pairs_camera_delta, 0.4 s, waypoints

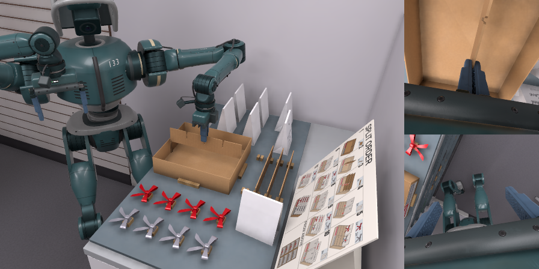R -402 -65 941, -1 83 55, -93 20 -32, 110. L 9 11 1165, -1 83 55, 39 -51 77, 2. Base. Camera 778, 1 -83 -55

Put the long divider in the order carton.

L: position x=+0 y=+3 z=+2 grip=-2 | base forward=+0 left=+0 turn_left=+0.0
